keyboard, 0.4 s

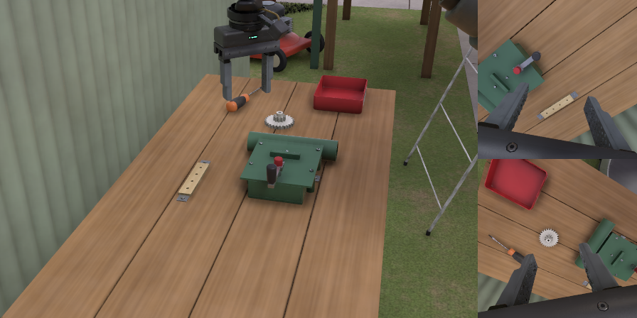R 223 349 1467, 0 100 0, 44 0 -90, 54. L 11 429 1025, 0 100 -1, -90 -1 -43, 70. Base. Camera 721, -1 49 87, 100 1 0

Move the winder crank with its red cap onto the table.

R> d3 f28 w20 q31 L> d39 f71 w53 e23
